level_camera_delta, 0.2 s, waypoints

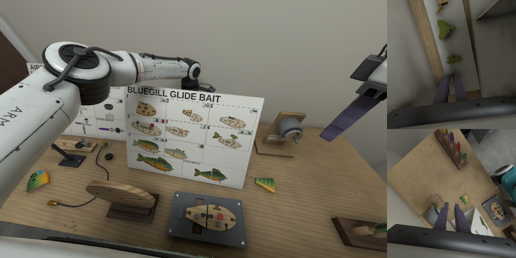R 333 230 211, 0 100 -1, -80 0 -60, 19. L -10 434 473, 1 100 7, -25 7 -97, 16. Base. Head 7 46. Camera 458, 0 72 69, 100 0 0

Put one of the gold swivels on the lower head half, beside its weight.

R500500500 L500503500 B500500500 E499500
